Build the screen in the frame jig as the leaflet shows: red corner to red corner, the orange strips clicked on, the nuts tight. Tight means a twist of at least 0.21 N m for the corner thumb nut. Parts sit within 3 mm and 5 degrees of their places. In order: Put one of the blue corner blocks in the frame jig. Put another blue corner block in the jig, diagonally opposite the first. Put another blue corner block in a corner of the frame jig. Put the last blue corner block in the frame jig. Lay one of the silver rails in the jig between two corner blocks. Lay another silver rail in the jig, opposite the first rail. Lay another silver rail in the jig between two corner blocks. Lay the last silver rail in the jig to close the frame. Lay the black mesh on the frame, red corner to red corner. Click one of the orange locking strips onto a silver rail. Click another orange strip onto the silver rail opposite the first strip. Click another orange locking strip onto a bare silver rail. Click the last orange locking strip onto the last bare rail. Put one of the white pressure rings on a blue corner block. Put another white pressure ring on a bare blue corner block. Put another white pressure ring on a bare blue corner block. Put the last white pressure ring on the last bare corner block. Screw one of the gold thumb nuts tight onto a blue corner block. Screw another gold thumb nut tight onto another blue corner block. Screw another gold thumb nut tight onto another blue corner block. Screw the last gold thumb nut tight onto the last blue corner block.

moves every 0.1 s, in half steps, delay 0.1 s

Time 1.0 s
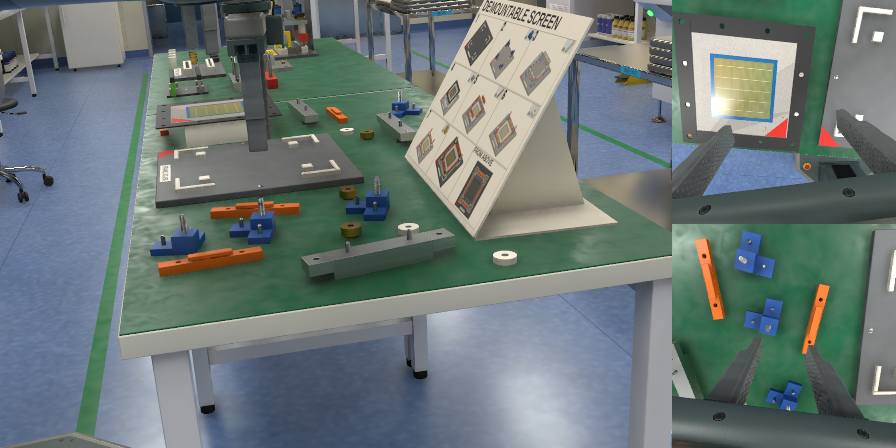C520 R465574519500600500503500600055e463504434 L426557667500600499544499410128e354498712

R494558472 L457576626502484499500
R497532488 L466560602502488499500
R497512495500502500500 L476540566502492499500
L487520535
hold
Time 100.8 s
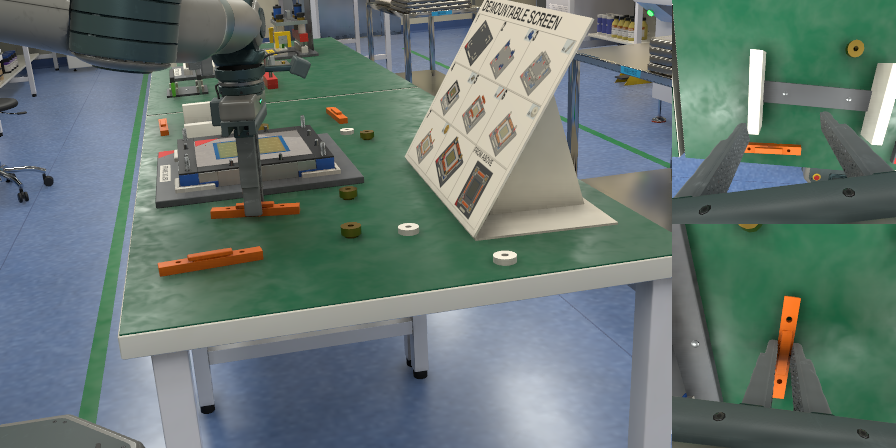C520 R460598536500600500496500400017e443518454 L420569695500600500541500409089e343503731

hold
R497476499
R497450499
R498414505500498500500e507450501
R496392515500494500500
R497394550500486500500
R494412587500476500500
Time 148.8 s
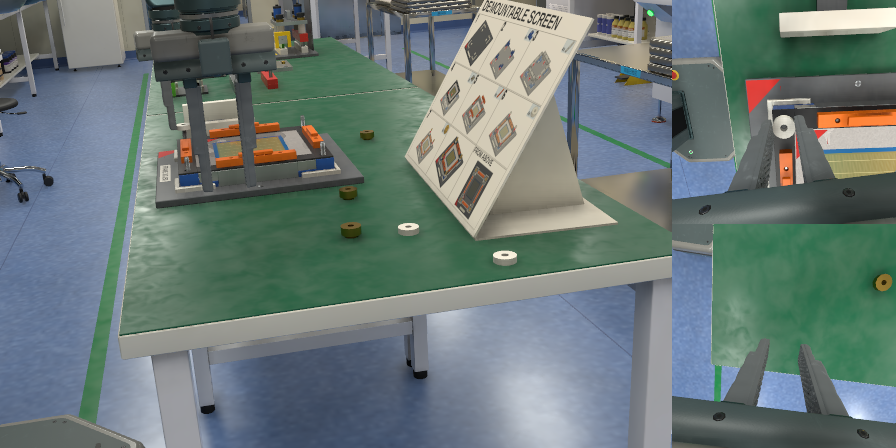C520 R461569474500600500599500517037e402504413 L421584622500600500596500528026e402509704

L498524501
L498520501
L498516501
hold
hold
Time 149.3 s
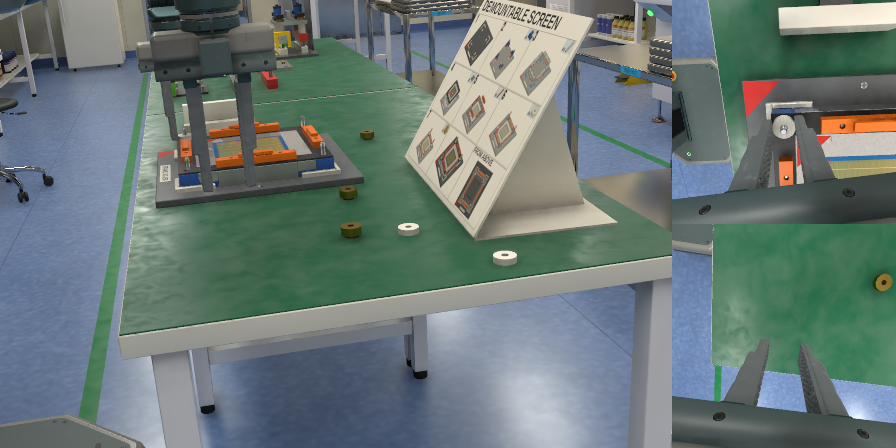C520 R461569474500600500599500517037e402504413 L421588622500600500596500528026e402512704

hold
hold
L496500502500500500520
hold
hold
L498498501
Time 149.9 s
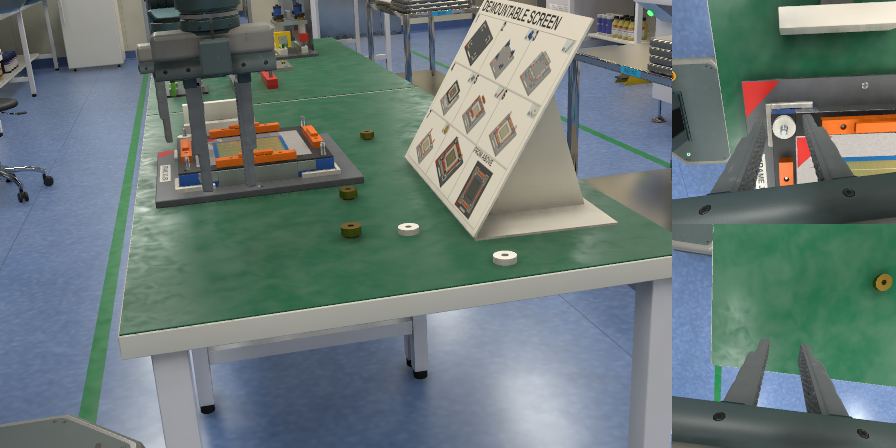C520 R461569474500600500599500517037e402504413 L421588622500600500596500528046e401512704

R511498510500502500515 L498484501
R533502524 L499456503
R569508545500506500500 L499434527
R604514566500508500500 L499426569e441448554
R629516583500510500500 L497436616e397452581
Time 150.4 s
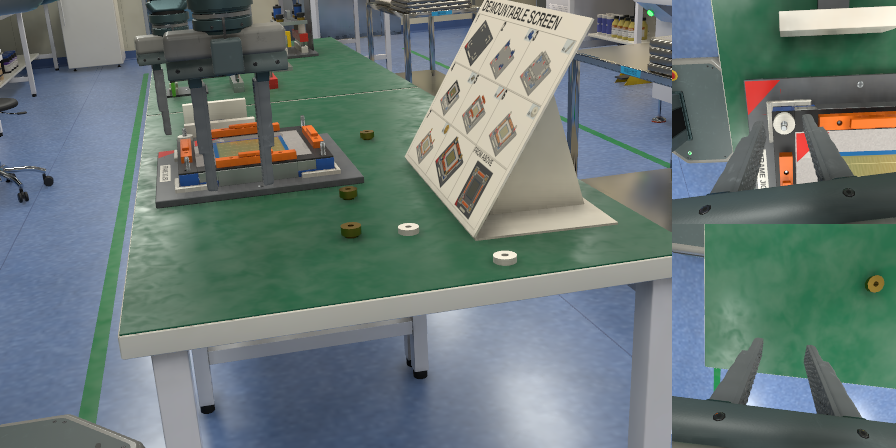C520 R468570478500600500599500515052e411504418 L421582624500600500596500528046e398507707

R642516593499510498500 L495452650e365464594
R647516597499512498500e626504620 L493468669e347482593
R649518596499512498500e619504628 L493476675e346494581
R646524591501512497500 L494480677e345494570
R639534585500510496500 L495482679
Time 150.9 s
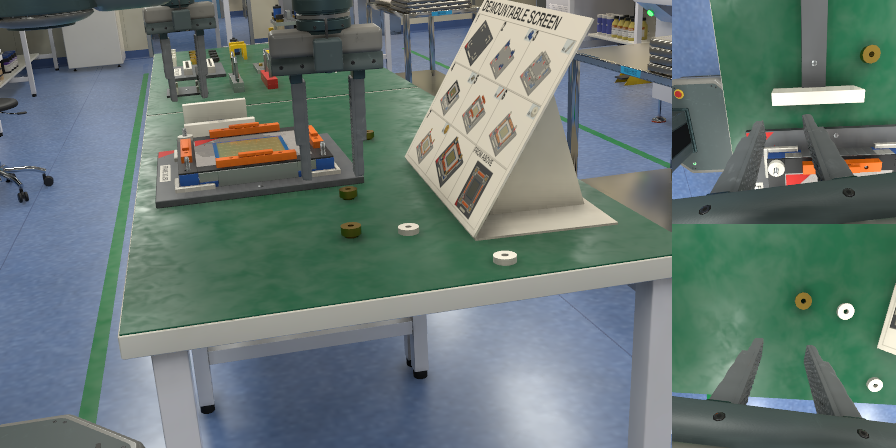C520 R496574496498600500600502508052e436505442 L421573654500600500596500528046e369502725

R611546568500508496500 L494482677
R571556544 L494480673
R534552522 L494482653
L495484622
L496488581502500499500
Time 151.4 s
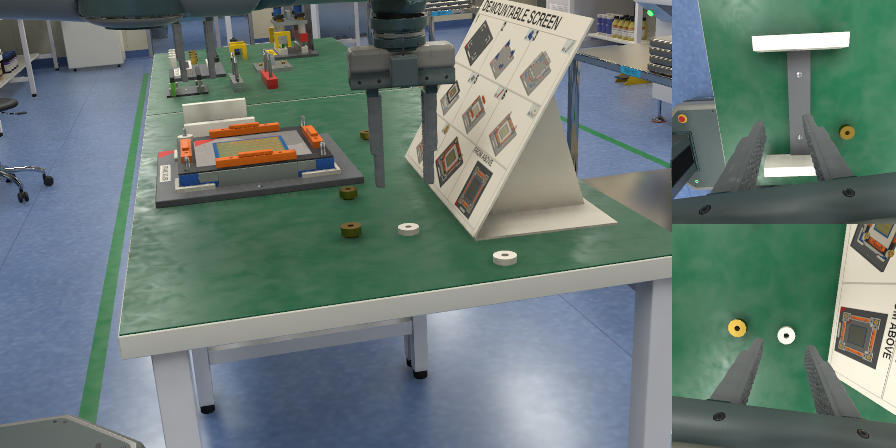C520 R514584507499600500600501503052e445510456 L421570688500600499596501528046e346503731

L499494545
R499502498
hold
hold
hold
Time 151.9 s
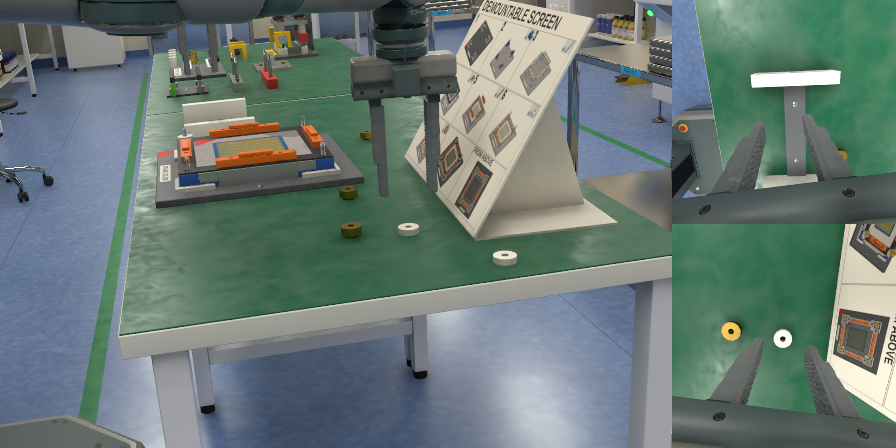C520 R514585507500600500600500503052e445510456 L420569696500600500596500528046e343503731

hold
hold
L498496496
R499498498 L500496496
hold
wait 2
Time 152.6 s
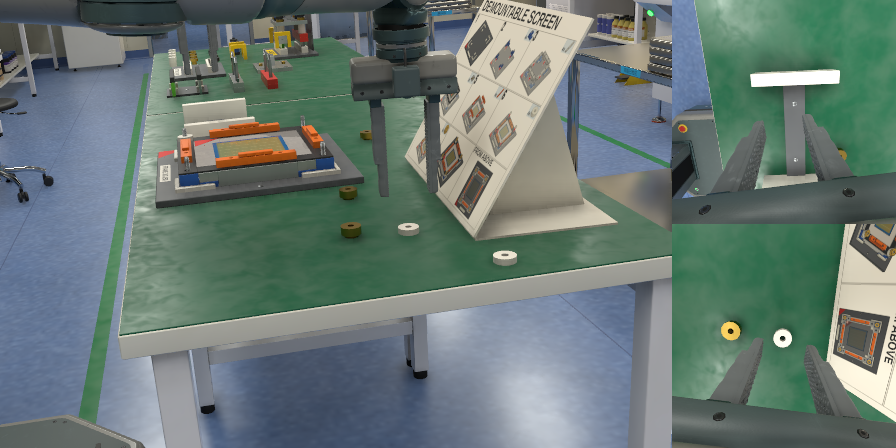C520 R514585507500600500600500503052e445510456 L421569695500600500596500528046e343503731

R497514499
R496532497
R496550497
R496556497
R496554497500502500500
R496548497
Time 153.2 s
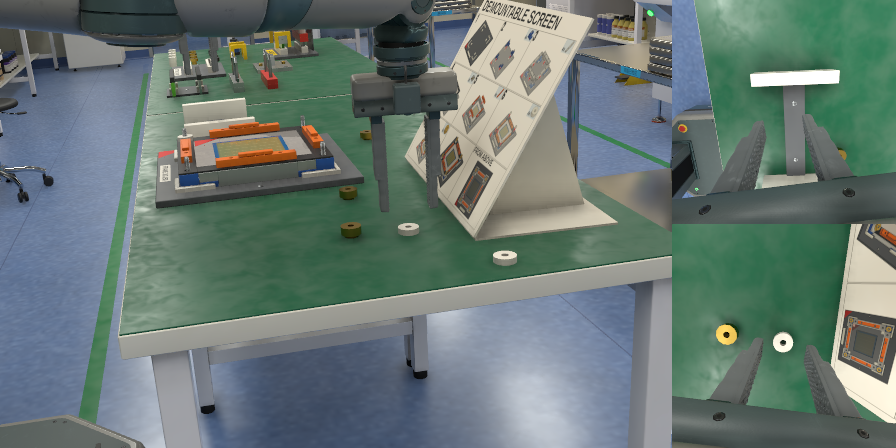C520 R514592507500600500600500503052e445514457 L421569695500600500596500528046e343503731

R496532497
hold
hold
hold
R497498499500500500460
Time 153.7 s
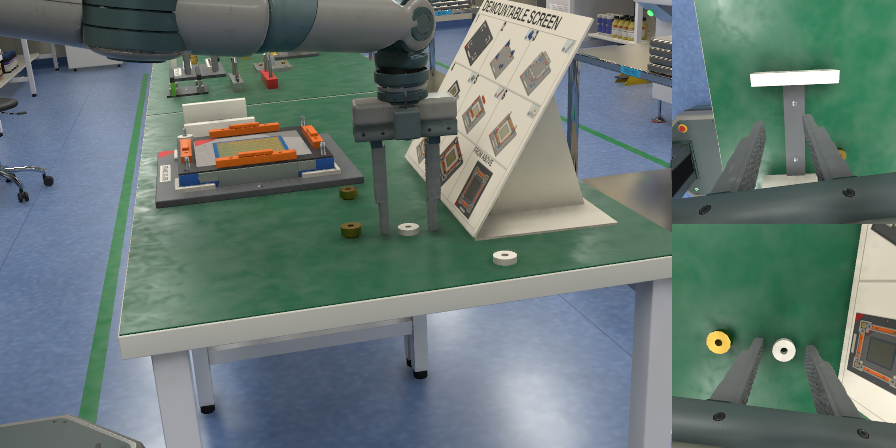C520 R514598506500600500600500502052e445516457 L421569695500600500596500528046e343503731

R497498499500500500460
R499498498500500500460
R500498500500500500490
R500498500500500500490
R497498499500500500490
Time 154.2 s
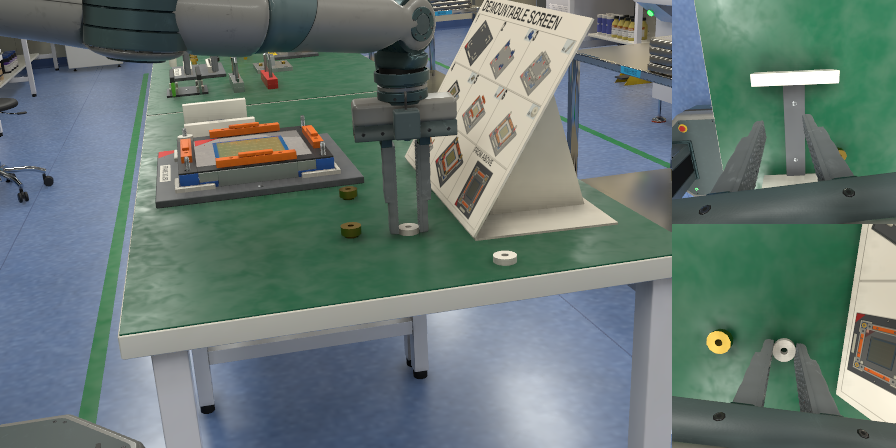C520 R514598506500600500600500502027e445516458 L421569695500600500596500528046e343503731

R497498499
hold
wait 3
R497472499
R497444499
R489404505
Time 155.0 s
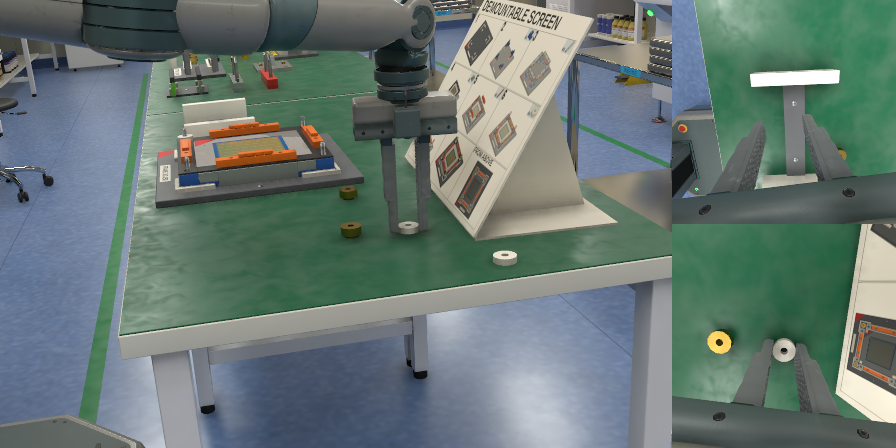C520 R514596507500600500600500502027e445516457 L421569695500600500596500528046e343503731

R474382516
R443392540e495444485
R410420562 Le506498499
R381458580
R368480590
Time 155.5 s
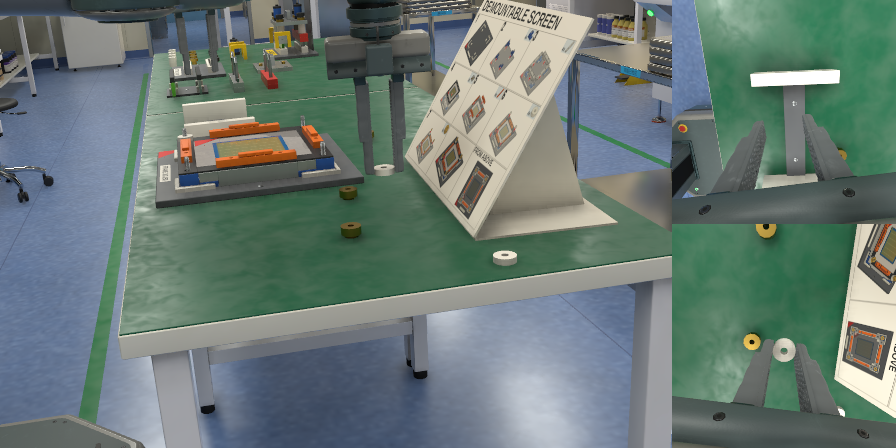C520 R502577515501600500600499502027e443505453 L421569695500600500596500528046e343503731

R363494595
R361498595
R361500595
R360500596
R360500598
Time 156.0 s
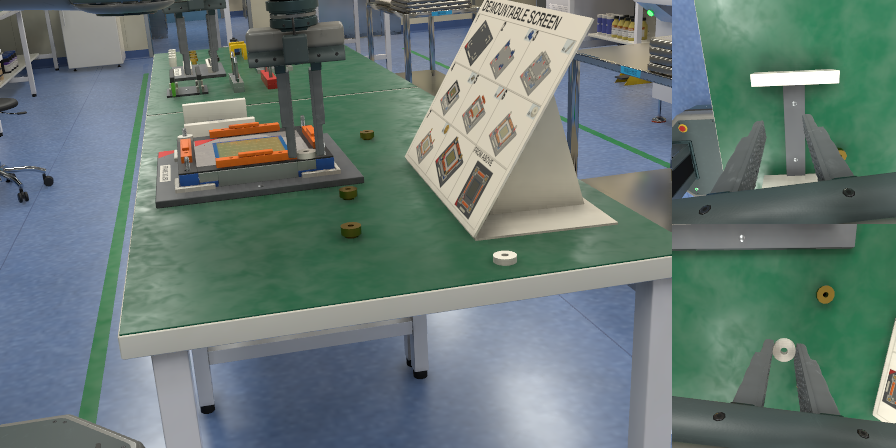C520 R476576534501600500600499502027e444505455 L421569695500600500596500528046e343503731

R360500598
R360500598
R361500595
R365500594
R373502588e536506600
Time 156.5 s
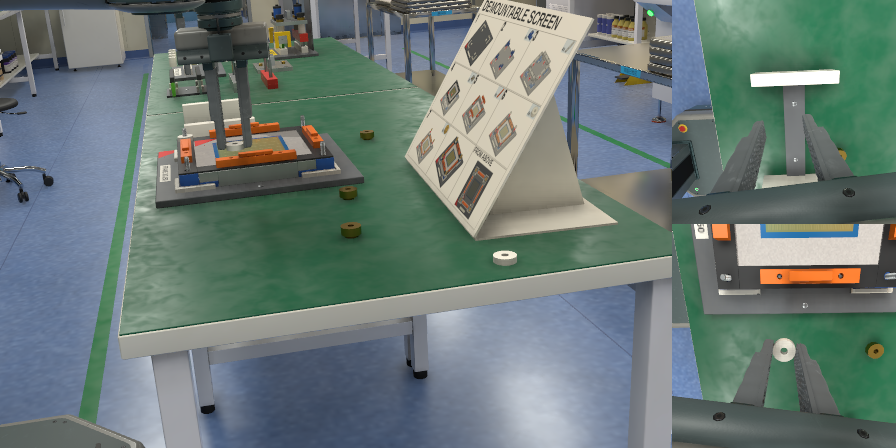C520 R449576554501600500600499502027e451506469 L421569695500600500596500528046e343503731

R398510570e528508584
R427516547
R458516524
hold
L498498496
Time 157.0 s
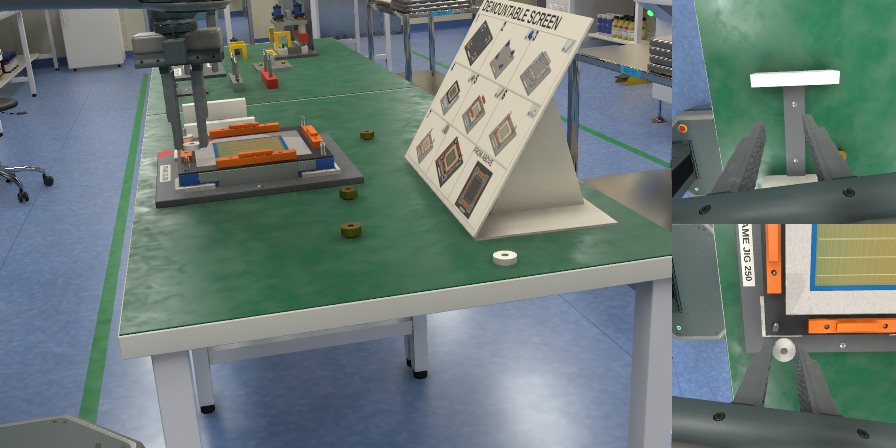C520 R435578563500600500600500502027e455508481 L421569695500600500596500528046e343503731

R496500500
hold
hold
R493500508
R486500518
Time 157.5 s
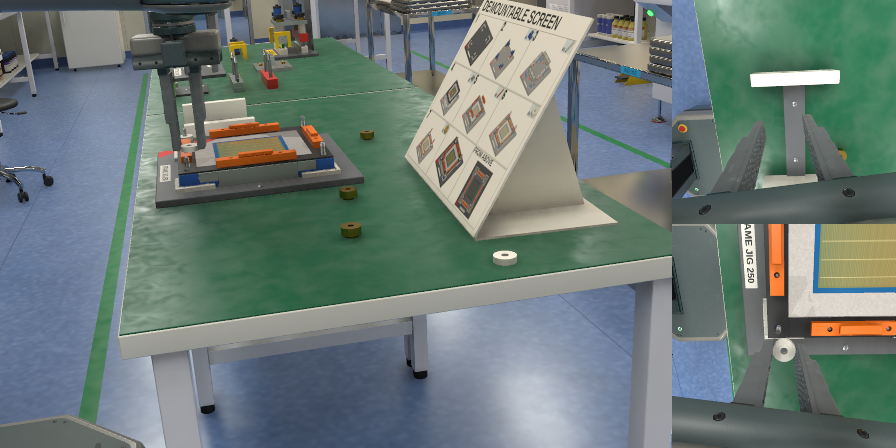C520 R434579564500600500600500502027e455508482 L421569695500600500596500528046e343503731

R481504522
R483506521
R489510514
R494512507
R496512502
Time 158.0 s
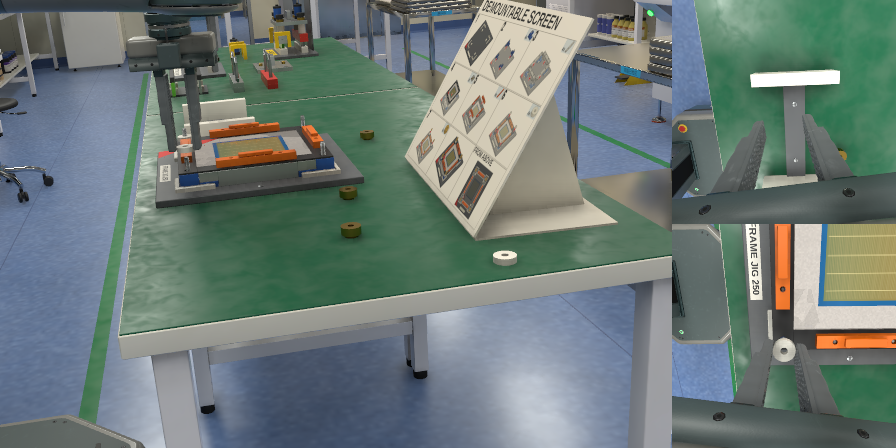C520 R432580568500600500600500502027e456510487 L421569695500600500596500528046e343503731

R497514499
R496520497
R498524496
R498526496
R499524498
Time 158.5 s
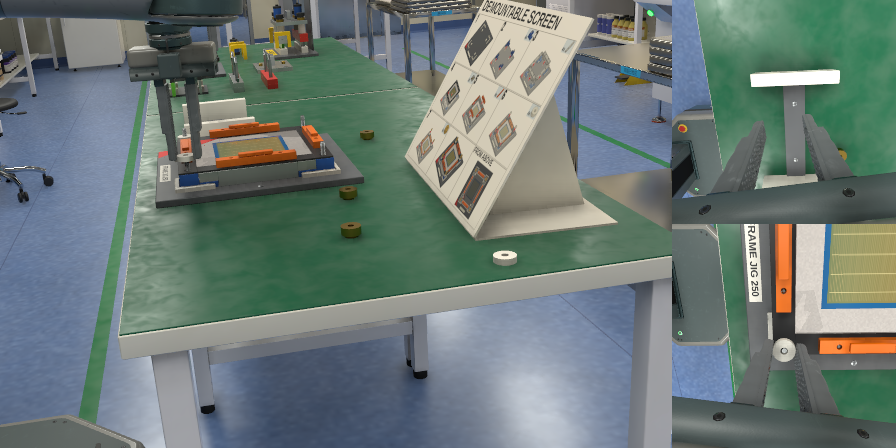C520 R431584568500600500600500502027e456513487 L421569695500600500596500528046e343503731

R499520498
R499516498
hold
hold
hold
